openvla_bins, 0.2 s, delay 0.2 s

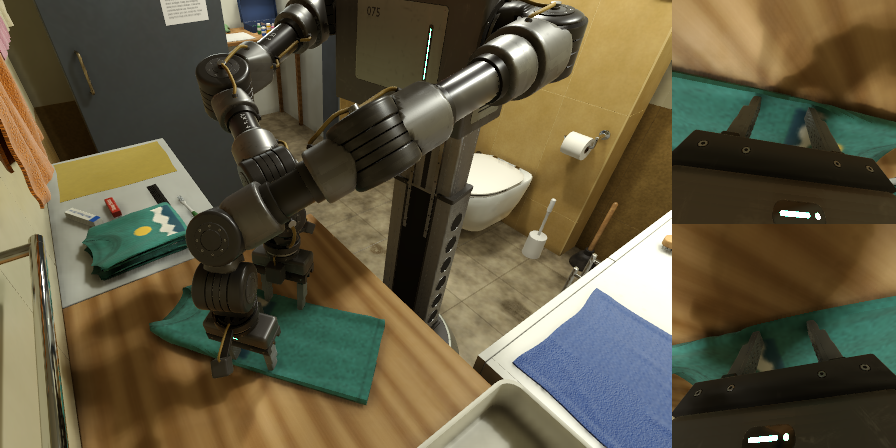R -106 154 789, -3 84 53, 95 19 -24, 62. L -148 238 681, 3 72 69, -95 -18 24, 62. Base. Camera 1513, 0 -79 -62

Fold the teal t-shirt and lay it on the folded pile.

128 128 128 128 128 128 144 128 129 128 128 128 128 144 128 128 128
